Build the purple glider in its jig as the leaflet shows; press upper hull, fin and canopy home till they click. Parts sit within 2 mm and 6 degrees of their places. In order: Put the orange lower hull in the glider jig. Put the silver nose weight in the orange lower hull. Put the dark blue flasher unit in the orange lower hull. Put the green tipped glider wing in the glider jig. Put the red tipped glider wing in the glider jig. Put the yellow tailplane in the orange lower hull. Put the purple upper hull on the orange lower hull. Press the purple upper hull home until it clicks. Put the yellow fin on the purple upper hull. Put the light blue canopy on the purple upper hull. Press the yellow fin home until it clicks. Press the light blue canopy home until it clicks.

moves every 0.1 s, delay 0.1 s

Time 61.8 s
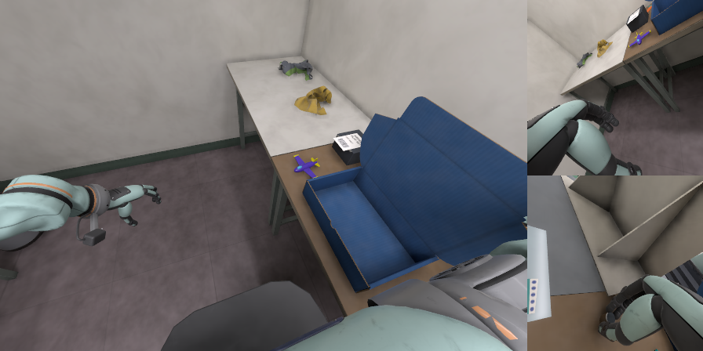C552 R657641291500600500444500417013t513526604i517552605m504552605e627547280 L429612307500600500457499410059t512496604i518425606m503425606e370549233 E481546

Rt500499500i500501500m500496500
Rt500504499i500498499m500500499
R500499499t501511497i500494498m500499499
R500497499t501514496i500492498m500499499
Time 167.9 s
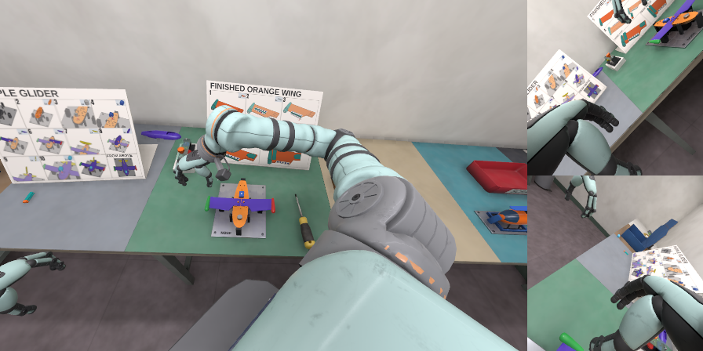C550 R463603327500600500400500507052t513507604i518571605m503572605e555579344 L403613267500600500501500400059t512497604i518425606m503425606e383550175 E454546

Lt499528489i500469486m500470489
Lt499526486i500474486m500471487
Lm500480489
Lt501508493i500494496
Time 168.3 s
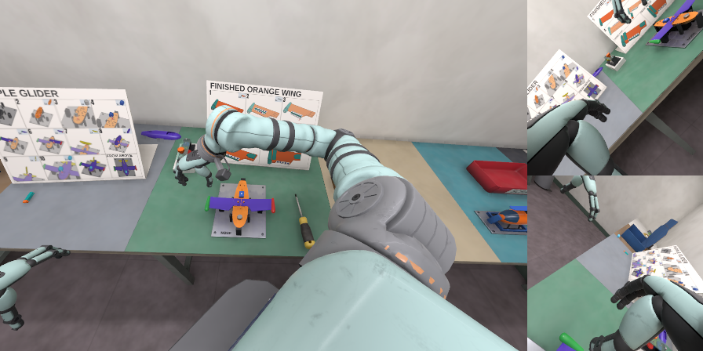C550 R463603327500600500400500507052t513507604i518571605m503572605e555579344 L403613267500600500501500400081t512523597i518396594m503399597e383550175 E454546

Lt501503496
hold
hold
hold
L500498501501500499500e500507499
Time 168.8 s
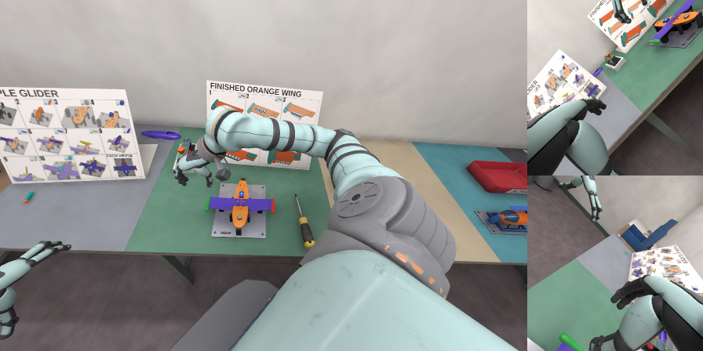C550 R463603327500600500400500507052t513507604i518571605m503572605e555579344 L403613267500600500501500400081t512531589i518390590m503390591e383550175 E454546

L499498503e501516499
L498499503502500498500e502519497
L497499502503499497500e503521495
L495499501503498496500e504525491
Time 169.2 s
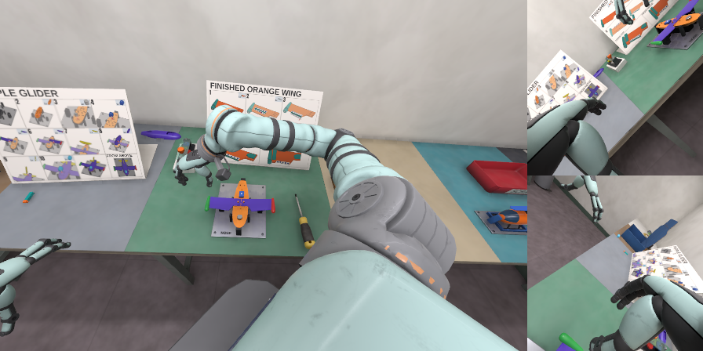C550 R463603327500600500400500507052t513507604i518571605m503572605e555579344 L402613268502600501501501400081t512531589i518390590m503390591e384555174 E454546

L490498499503498496500e507530490
L485498495504496496500e511533485
L481500489504494495500e514535481
L475501482504493495500e518536477
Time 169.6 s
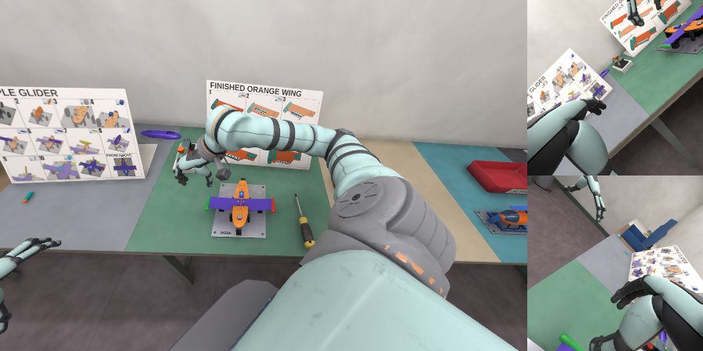C550 R463603327500600500400500507052t513507604i518571605m503572605e555579344 L398612268508599506506506400081t512531589i518390590m503390591e387567169 E454546

L468503472504491495500e523536473
L463505461503489495500e529533468
L460508448502487495500e533529465
L460509435501486496500e538524462
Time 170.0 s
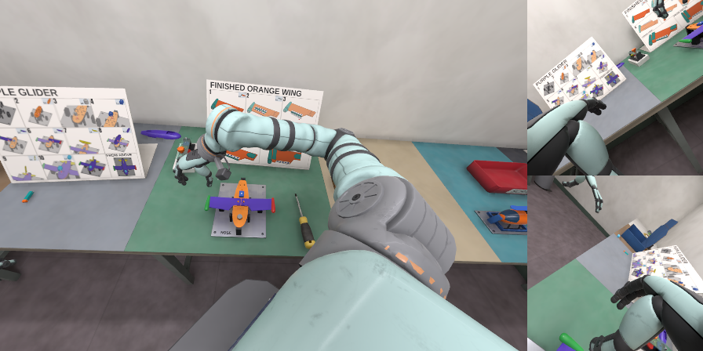C550 R463603327500600500400500507052t513507604i518571605m503572605e555579344 L385614256515598513519510402081t512531589i518390590m503390591e397582157 E454546

L461510423500485497500e541519460
L465509411499484499500e544512460
L472507401497484500500e547505460
L480502395495484501500e547496462
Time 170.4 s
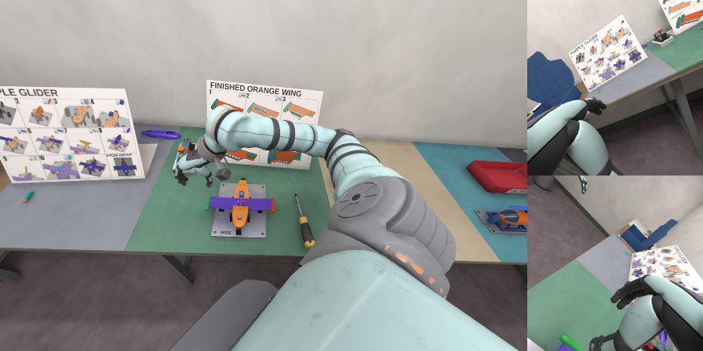C550 R463603327500600500400500507052t513507604i518571605m503572605e555579344 L368619223517597519541510410081t512531589i518390590m503389591e416590139 E454546

L488497394494484503500e546490465
L497491397493486504500e544486469
L504485403492487504500e541483473
L509480412491489504500e537480477
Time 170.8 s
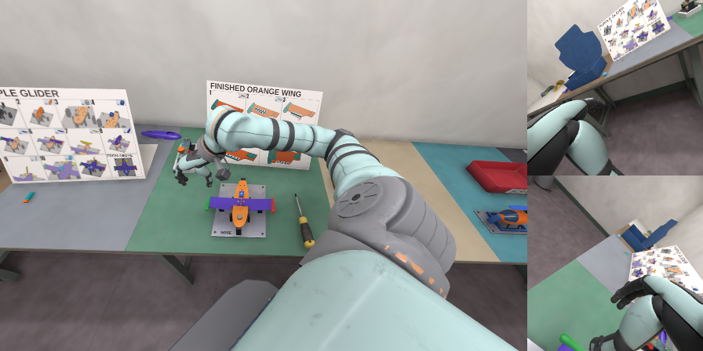C550 R463603327500600500400500507052t513507604i518571605m503572605e555579345 L362618177510598515561506421081t512531589i518390590m503389591e437587124 E454546

L512478424492491504500
L514478437492492503500
L513479452493494503500
L510483467495496502500
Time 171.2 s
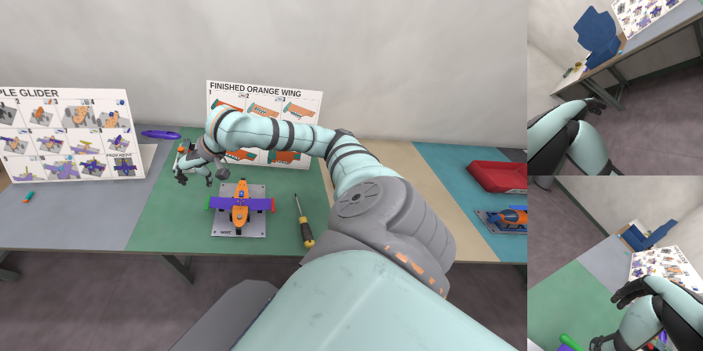C550 R463603327500600500400500507052t513507604i518571605m503572605e554579345 L367610142502600505572502431081t512531589i518390590m503389591e452579116 E454546

L506490481497498501500
L503495492
hold
hold
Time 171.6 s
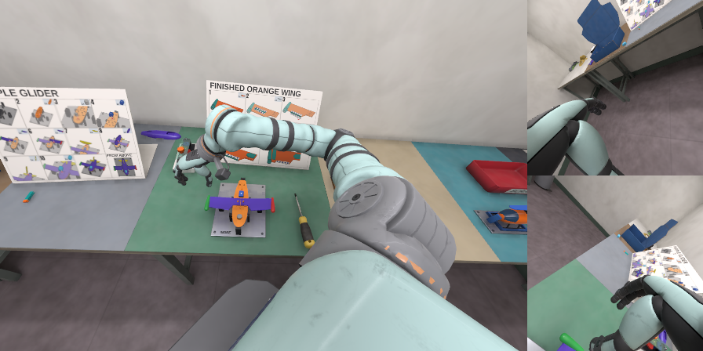C550 R463603327500600500400500507052t513507604i518571605m503572605e554579345 L370605132500600500575500434081t512531589i518390590m503389591e456576114 E454546

hold
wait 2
L501498502
hold
L502499501
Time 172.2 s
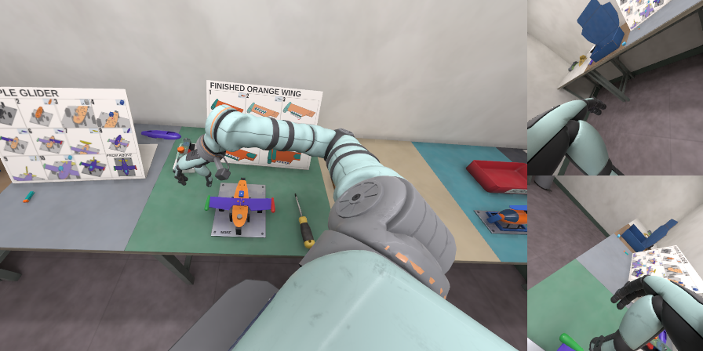C550 R463603327500600500400500507052t513507604i518571605m503572605e554579345 L370605132500600500575500433081t512531589i518390590m503389591e456575114 E454546

hold
L501498500
hold
B501502499
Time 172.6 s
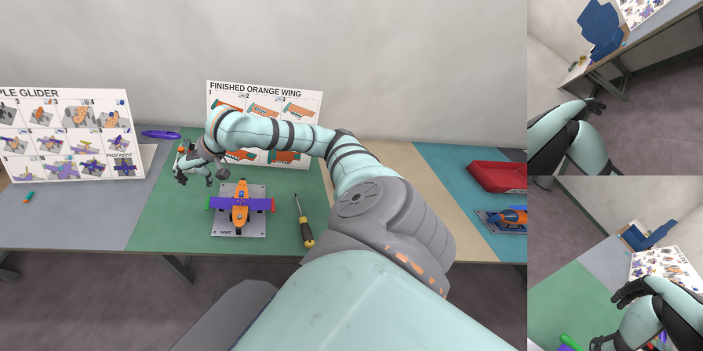C550 R463603327500600500400500507052t513507604i518571605m503572605e554579345 L370605133500600500575500433081t512531589i518390590m503389591e456576114 E454546

B503507497
B506513494
B509519491
B511525488
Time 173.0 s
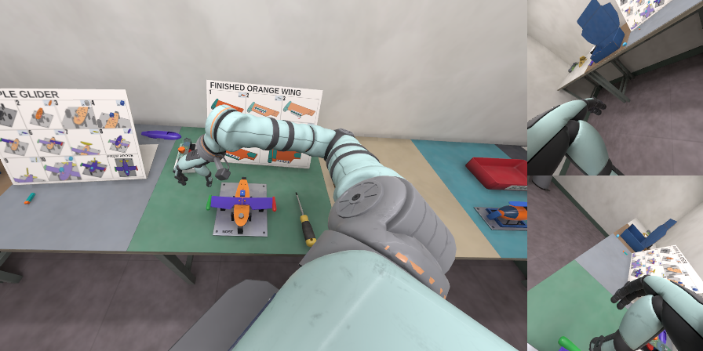C550 R462603327500600500400500507052t513507604i518571605m503572605e554579345 L369604132500600500575500433081t512531589i518390590m503389591e456575114 E454546

B514530485
B517535483
B519540480
B521544478
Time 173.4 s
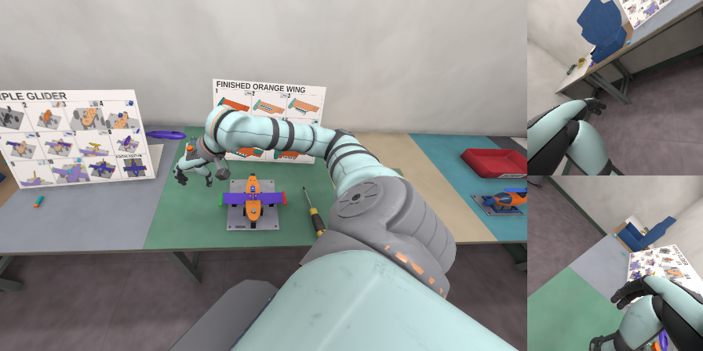C550 R463603327500600500400500507052t513507604i518571605m503572605e555579346 L370605133500600500575500433081t512531589i518390590m503389591e459576115 E454546

B523548476
B524552475
B526556473
B528558471
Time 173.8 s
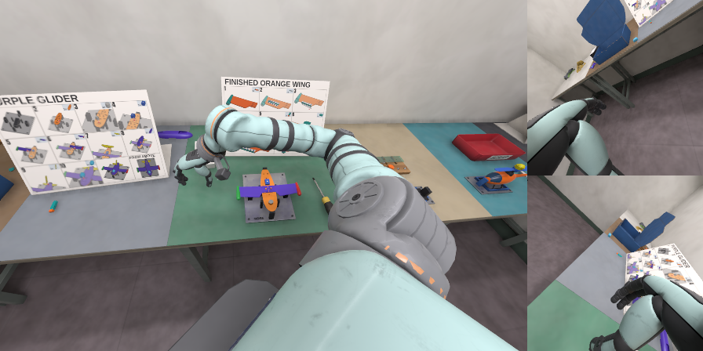C550 R463603327500600500400500507052t513507604i518571605m503572605e556579346 L370605133500600500575500433081t512531589i518390590m503389591e460575115 E454546

B530561470
B530563470
B531564469
B531564468
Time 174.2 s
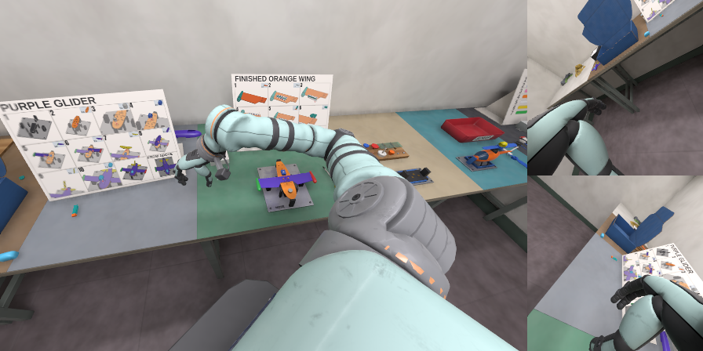C550 R463603327500600500400500507052t513507604i518571605m503572605e557579347 L370605133500600500575500433081t512531589i518390590m503389591e461575115 E454546

B531565468
B531564468
B531563469
B530562469
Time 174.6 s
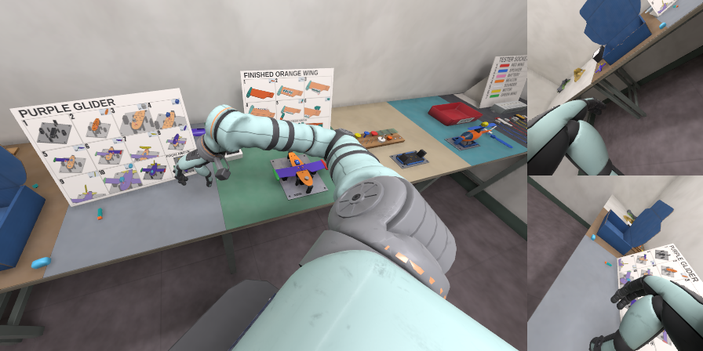C550 R463603327500600500400500507052t513507604i518571605m503572605e557579347 L370605133500600500575500433081t512531589i518390590m503389591e461576116 E454546

B529561470
B528558472
B527555473
B525552474
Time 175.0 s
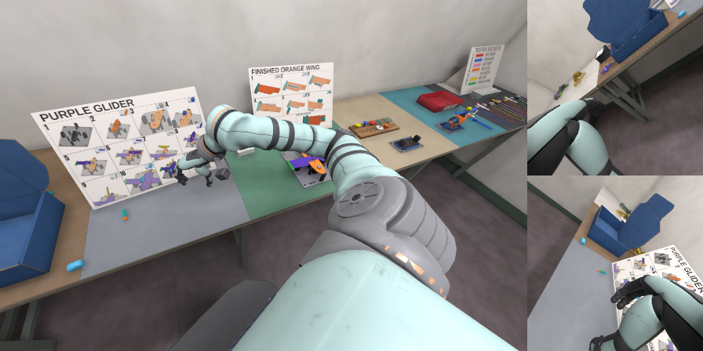C550 R463603328500600500400500507052t513507604i518571605m503572605e557579347 L370605133500600500575500433081t512531589i518390590m503389591e461575116 E454546

B523548476
B521544479
R502499500 B519540481
B516535483
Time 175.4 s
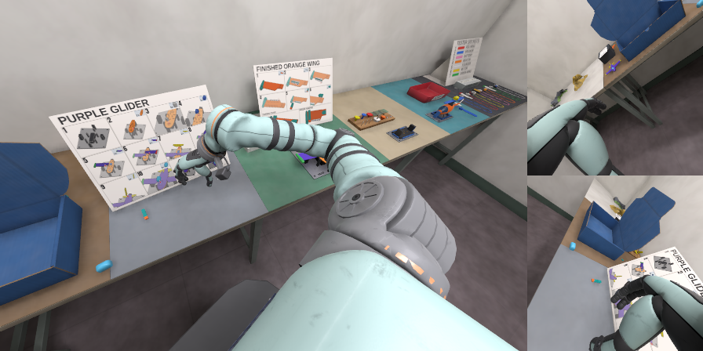C550 R463603328500600500400500507052t513507604i518571605m503572605e557579346 L370605133500600500575500433081t512531589i518390590m503389591e460575115 E454546

B514530485
B511524488
B508519491
B506513494
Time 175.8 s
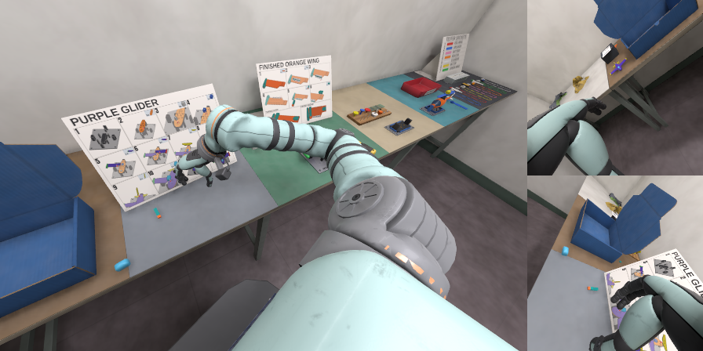C550 R463603327500600500400500507052t513507604i518571605m503572605e556579346 L370605133500600500575500433081t512531589i518390590m503389591e459575115 E454546

B503507497
B501503498
B500506496
B499512492
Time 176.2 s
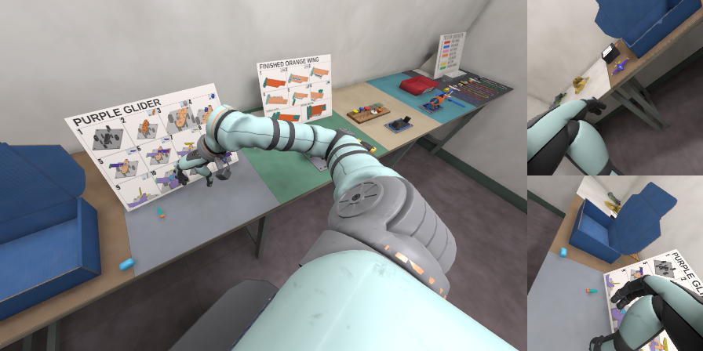C550 R463603327500600500400500507052t513507604i518571605m503572605e555579345 L370605133500600500575500433081t512531589i518390590m503389591e457575114 E454546

B498519487
B498527483
B498534479
B497539475
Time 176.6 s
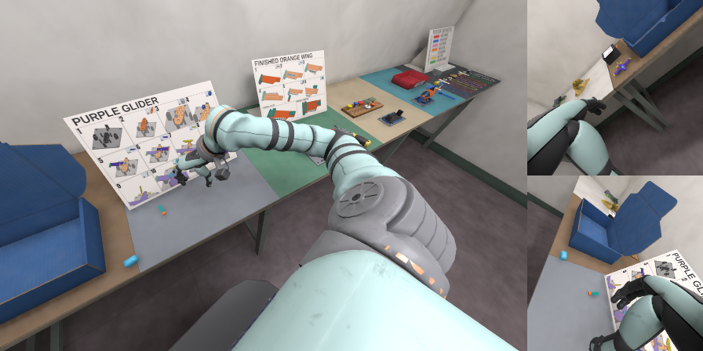C550 R462603327500600500400500507052t513507604i518571605m503572605e554579346 L369604132500600500575500433081t512531589i518390590m503389591e457575115 E454546

B497545471
B497551468
B497555465
B497559462
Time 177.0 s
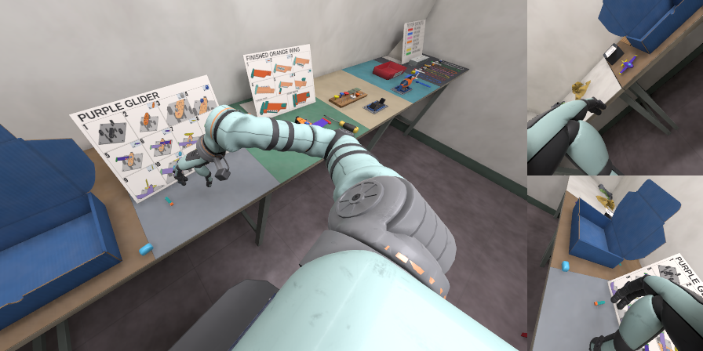C550 R463603327500600500400500507052t513507604i518571605m503572605e554579347 L370604132500600500575500433081t512531589i518390590m503389591e459575116 E454546

B497563459
B497566457
B497569456
B497570455
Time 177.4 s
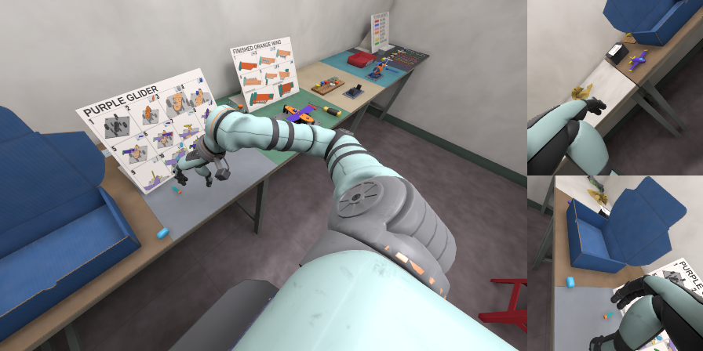C550 R463603327500600500400500507052t513507604i518571605m503572605e554579348 L370605133500600500575500433081t512531589i518390590m503389591e460575116 E454546

B497571454
B497571454
B497571455
B497570455
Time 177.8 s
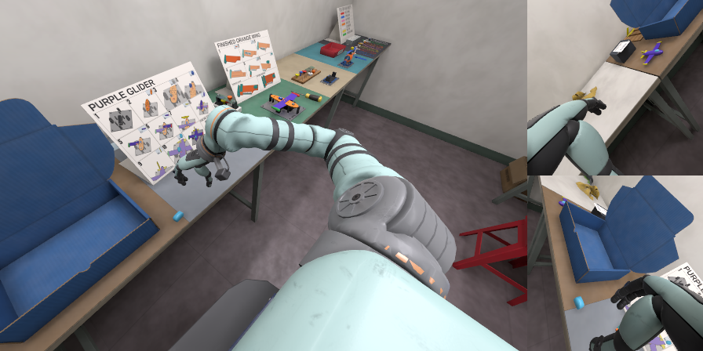C550 R463603327500600500400500507052t513507604i518571605m503572605e555579349 L370605133500600500575500433081t512531589i518390590m503389591e460575117 E454546

B497568456
B497565458
B497561461
B497558463
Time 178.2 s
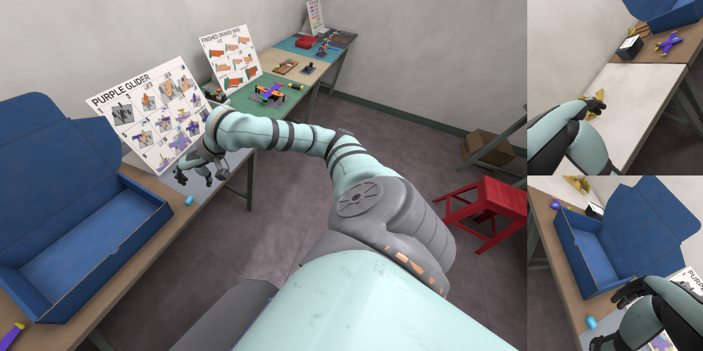C550 R463603327500600501400500507052t513507604i518571605m503572605e555579349 L370605133500600500575500433081t512531589i518390590m503389591e460575117 E454546

B497554465
B497548469
B498543473
B498537476
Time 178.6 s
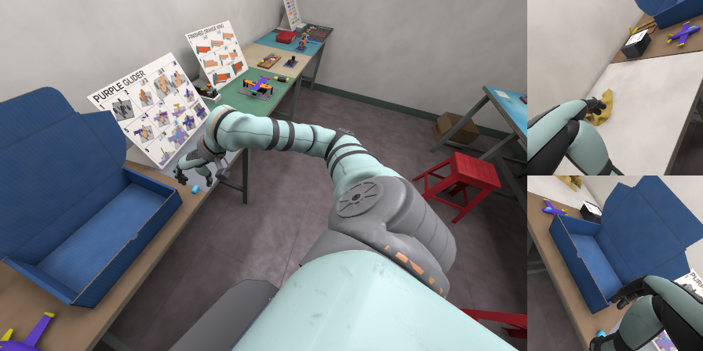C550 R463603328500600501400500507052t513507604i518571605m503572605e555579348 L370605133500600500575500433081t512531589i518390590m503389591e459575116 E454546

B498531480
B498524484
B499518489
B499511493
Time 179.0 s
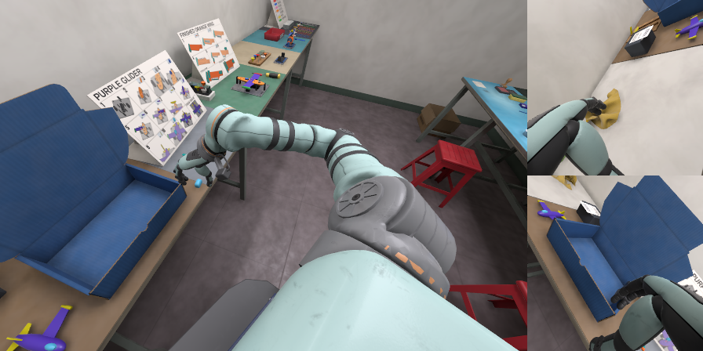C550 R463603328500600500400500507052t513507604i518571605m503572605e556579346 L370605133500600500575500433081t512531589i518390590m503389591e458575116 E454546

B499504496
B499501495
B498503488
B497507478
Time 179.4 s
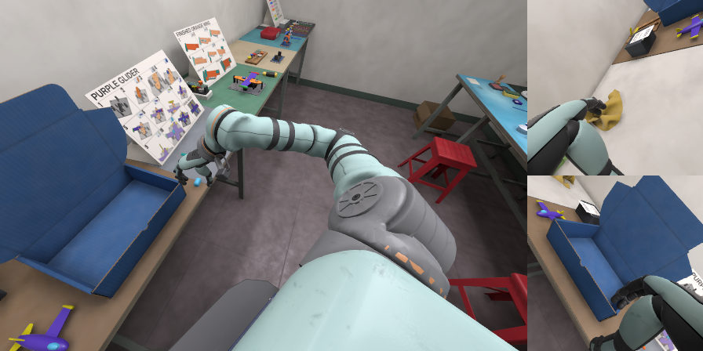C550 R463603327500600500400500507052t513507604i518571605m503572605e554579345 L370605133500600500575500433081t512531589i518390590m503389591e457575114 E454546

B495510469
B494512462
B492514454
B491517447
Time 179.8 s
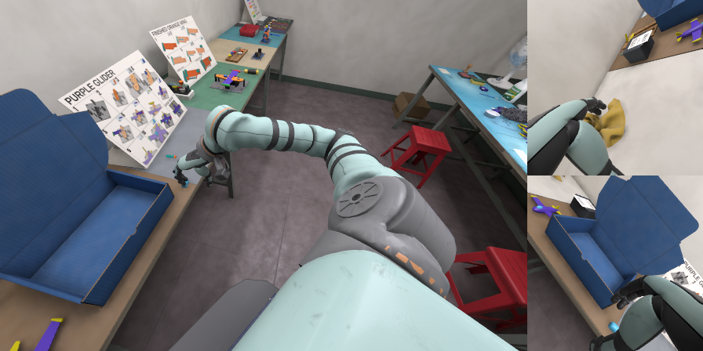C550 R463603327500600500400500507052t513507604i518571605m503572605e553579346 L370605133500600500575500433081t512531589i518390590m503389591e459575114 E454546

B491519440
B491520435
B489522430
B489523426
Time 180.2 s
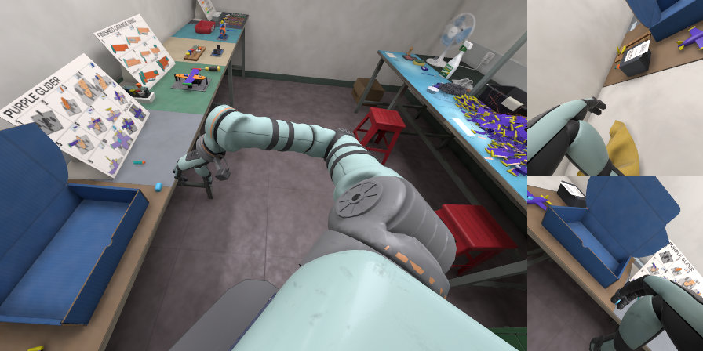C550 R463603327500600500400500507052t513507604i518571605m503572605e551579347 L370605133500600500575500433081t512531589i518390590m503389591e459575114 E454546

L501499499 B489524423
B488525421
B487526420
B488525419
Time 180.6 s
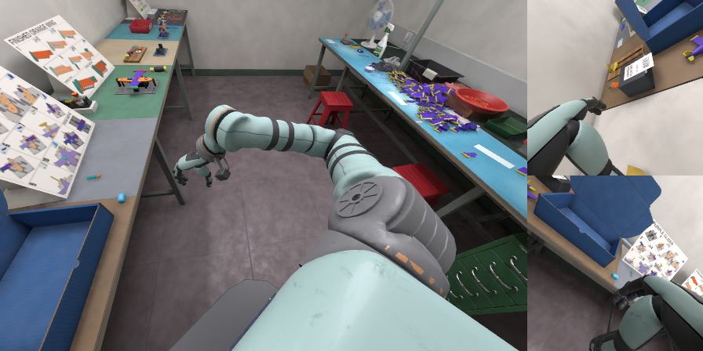C550 R463603327500600500400500507052t513507604i518571605m503572605e551579348 L370605133500600500575500433081t512531589i518390590m503389591e460575114 E454546

B488525420
B488525422
B489524425
B490523428
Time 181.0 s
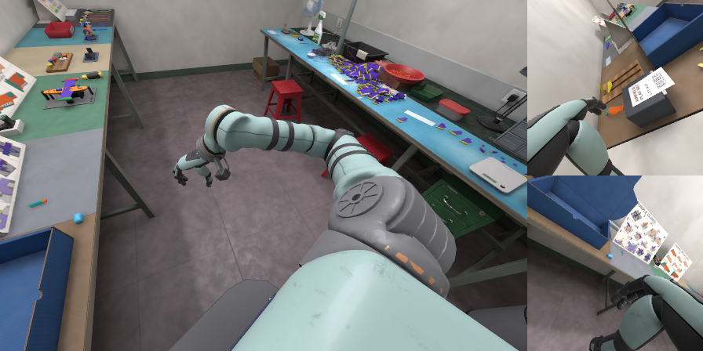C550 R463603327500600500400500507052t513507604i518571605m503572605e551579348 L370605133500600500575500433081t512531589i518390590m503389591e460575114 E454546

B490521433
B490519438
B491517444
B493515451
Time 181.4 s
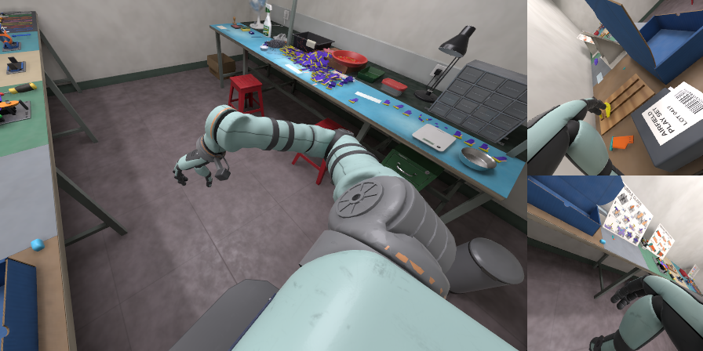C550 R463603327500600500400500507052t513507604i518571605m503572605e552579347 L370605133500600500575500433081t512531589i518390590m503389591e459576115 E454546

B494513459
B494511467
B496508475
B497505483
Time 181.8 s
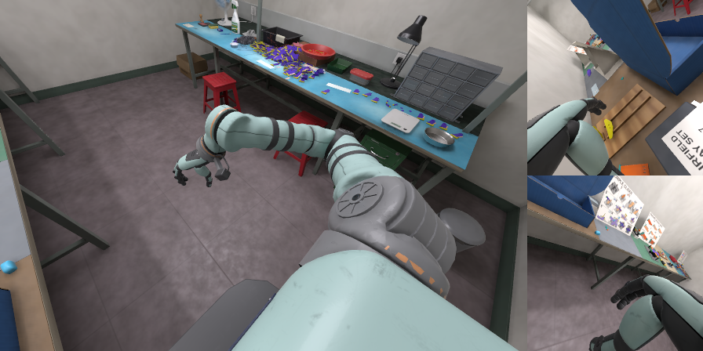C550 R463603327500600500400500507052t513507604i518571605m503572605e554579346 L370605133500600500575500433081t512531589i518390590m503389591e458575115 E454546

B499502492
hold
hold
hold
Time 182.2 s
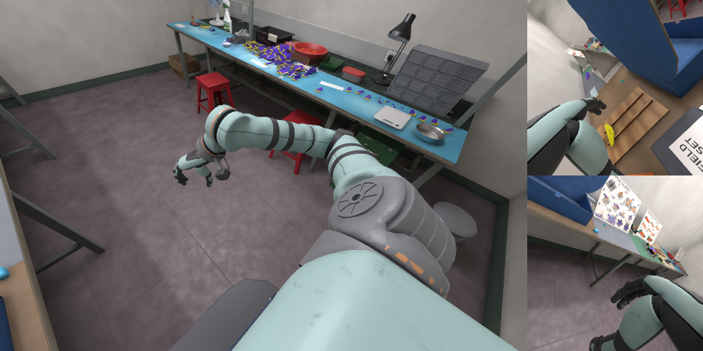C550 R463603327500600500400500507052t513507604i518571605m503572605e554579345 L370605133500600500575500433081t512531589i518390590m503389591e456575114 E454546

hold
hold
E503500
E517500
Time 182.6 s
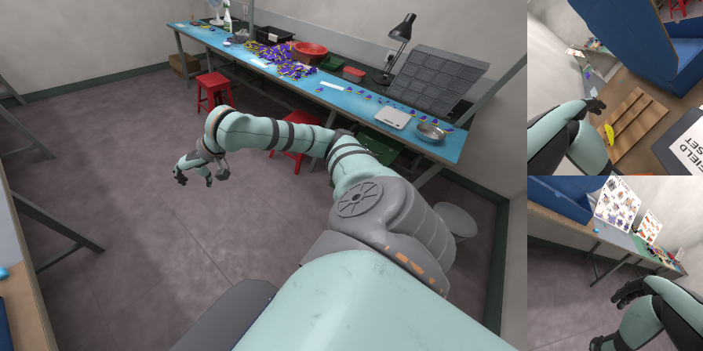C550 R463603327500600500400500507052t513507604i518571605m503572605e554579345 L370605133500600500575500433081t512531589i518390590m503389591e456576114 E454546

E543499
E574499
E604499
E629499
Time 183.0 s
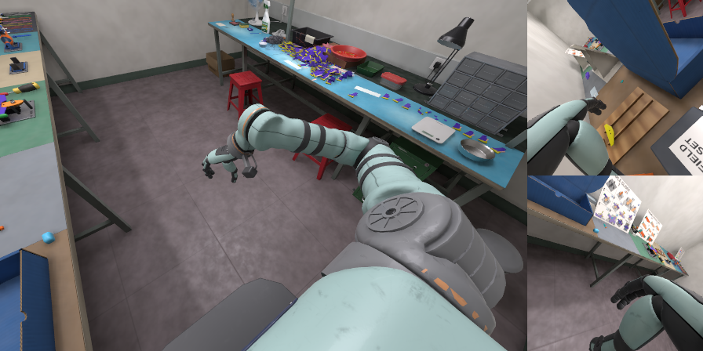C551 R483603333500600500404500527052t513507604i518571605m503572605e577579331 L352605162500600500559500419081t512531589i518390590m503389591e433575126 E466546

E646499
E656499
E657499
E650500
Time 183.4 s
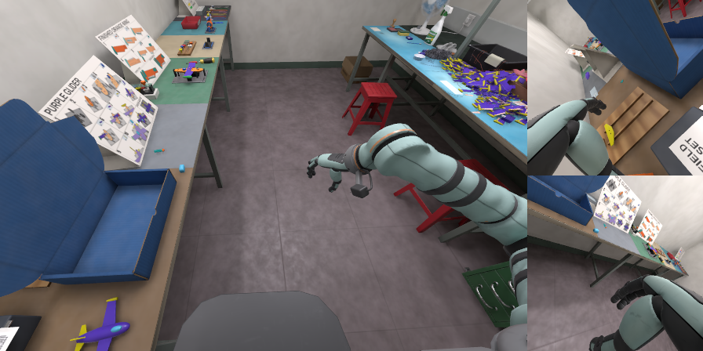C552 R547602324500600500439500579052t513507604i518571605m503572605e621579267 L340605263500600500500500400081t512531589i518390590m503389591e384575186 E503546

E634500
E610500
E580499
E547499
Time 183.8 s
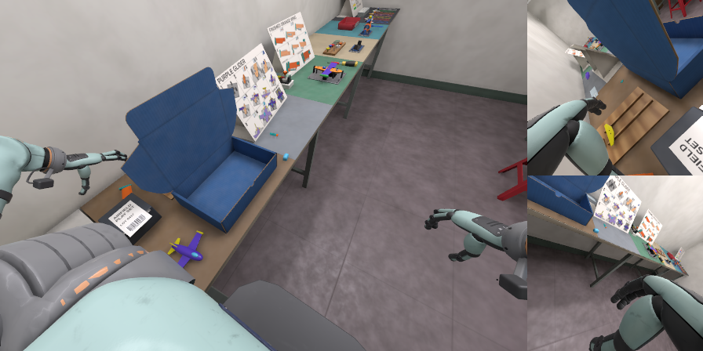C551 R590603284500600500491500600052t513507604i518571605m503572605e622579197 L382605344500600500447500416081t512531589i518390590m503389591e379576256 E535546

hold
hold
hold
hold
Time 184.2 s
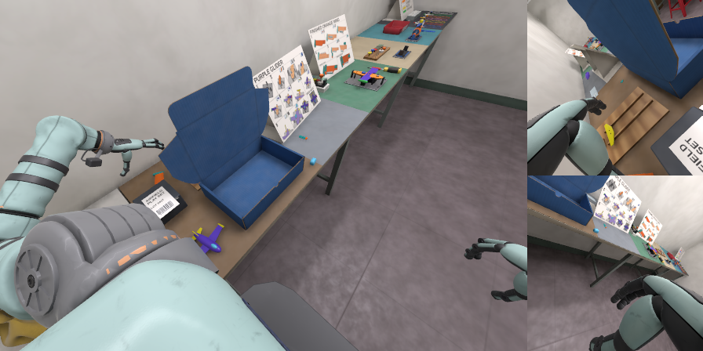C550 R595603274500600500502500600052t513507604i518571605m503572605e617579183 L396605357500600500437500422081t512531589i518390590m503389591e382576270 E542545

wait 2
L502503511t500498503i500504503m500503503
L503508524t500492507i500509507m500508507
L504511534500499500500t500489509i500513509m500512509
L505513539t500490507i500511508m500512508
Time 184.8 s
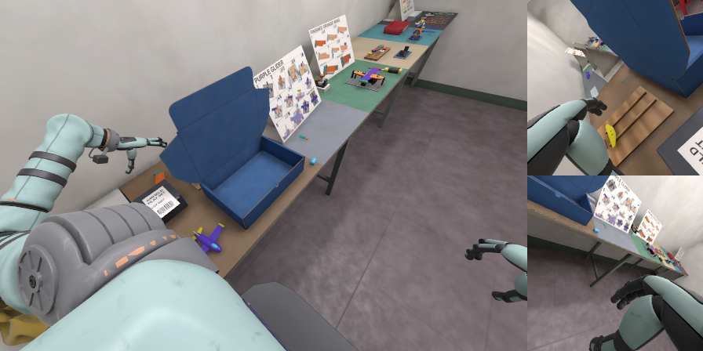C550 R595603274500600500502500600052t513507604i518571605m503572605e617579183 L397607362501600500437500422081t512529591i518393592m503392593e383577275 E542545

L505514541501499501500t501493505i500505504m500506504
L505514540501499501500t500496502i500503502m500504502
L505514539t500498501m500501500
L505514537t500501499i500507503m500504502
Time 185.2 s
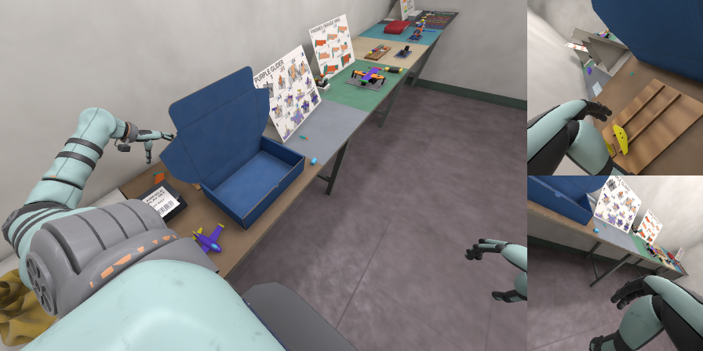C550 R595603273500600500502500600052t513507604i518571605m503572605e617579183 L399614380501600499438500421081t513519599i518403600m503402601e388579292 E542545

L505515533501499501500t500505497i500501501m500501501
L505517529t500499500
L504517524t500494502i500503501m500501500
L504517520t500483506i500510503m500505501
